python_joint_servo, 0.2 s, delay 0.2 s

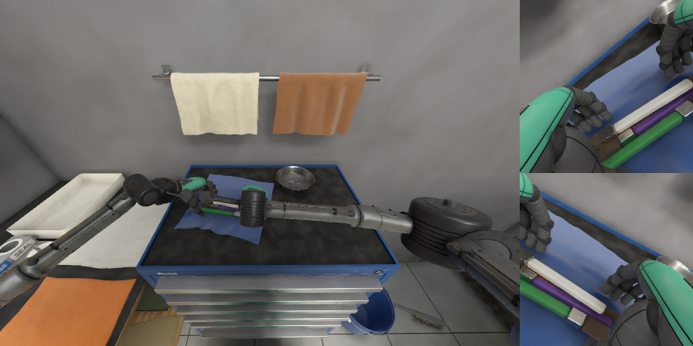R joints 68 23 -87 109 19 -84 97, 474 46 144, 20 15 -97, 98 -12 18, 57, tips 15 10 124, 21 82 125, 4 82 125, -13 83 122, -28 85 109. L joints 23 52 -29 114 49 -54 23, 500 174 144, 12 -22 -97, -93 31 -18, 61, tips 15 -7 124, 22 -83 125, 4 -82 125, -12 -83 122, -28 -84 109. Torso joints 360. Base. Head 0 36. Camera 100 0 579, 79 0 -61, 0 -100 0
right.servo_j([1.183, 0.409, -1.520, 1.900, 0.338, -1.463, 1.693])
right.gripper.move(0.057)
right.move_thumb(0.015, 0.010, 0.124)
right.move_index(0.021, 0.082, 0.125)
right.move_middle(0.004, 0.082, 0.125)
right.move_ring(-0.013, 0.083, 0.122)
right.move_little(-0.028, 0.085, 0.109)
left.servo_j([0.405, 0.906, -0.514, 1.994, 0.848, -0.935, 0.410])
left.gripper.move(0.061)
left.move_thumb(0.015, -0.007, 0.124)
left.move_index(0.022, -0.083, 0.125)
left.move_middle(0.004, -0.082, 0.125)
left.move_ring(-0.012, -0.083, 0.122)
left.move_little(-0.028, -0.084, 0.109)
torso.move(0.360)
base.move(0.000, 0.000, 0.000)
head.move(-0.001, 0.629)

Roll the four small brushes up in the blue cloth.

right.servo_j([1.217, 0.417, -1.497, 1.916, 0.419, -1.476, 1.681])
right.gripper.move(0.056)
right.move_thumb(0.015, 0.011, 0.124)
right.move_ring(-0.012, 0.083, 0.122)
right.move_little(-0.028, 0.084, 0.109)
left.servo_j([0.448, 0.911, -0.508, 2.002, 0.897, -1.008, 0.416])
left.gripper.move(0.056)
left.move_thumb(0.015, -0.010, 0.124)
left.move_index(0.021, -0.083, 0.125)
left.move_little(-0.027, -0.084, 0.109)
torso.move(0.359)
head.move(-0.003, 0.629)
